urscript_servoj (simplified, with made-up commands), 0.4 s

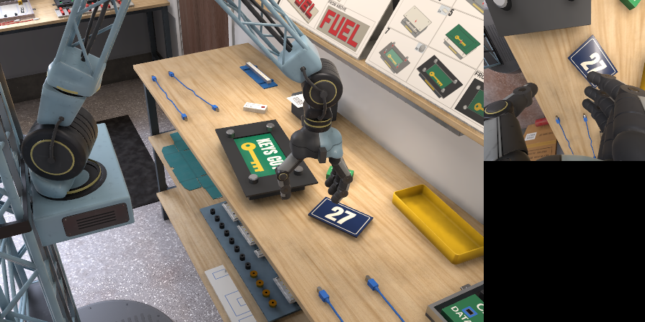R joints 21 22 -1 117 1 41 -7, 584 -206 130, 0 0 -100, 97 -26 0, 89, tips 0 -63 176, 30 49 178, 0 49 178, -30 49 178. Torso joints 487. Camera 98 -1019 869, 29 77 -57, 93 -37 -2
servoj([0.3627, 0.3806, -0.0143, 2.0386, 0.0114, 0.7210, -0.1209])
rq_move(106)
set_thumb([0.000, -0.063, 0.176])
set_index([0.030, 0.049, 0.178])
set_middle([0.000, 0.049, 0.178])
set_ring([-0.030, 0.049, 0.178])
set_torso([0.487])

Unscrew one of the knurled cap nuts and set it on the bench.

servoj([0.1764, 0.3913, -0.1475, 2.0434, 0.0997, 0.7130, 0.5163])
rq_move(159)
set_thumb([0.000, -0.048, 0.176])
set_index([0.030, 0.031, 0.178])
set_middle([0.000, 0.031, 0.178])
set_ring([-0.030, 0.031, 0.178])
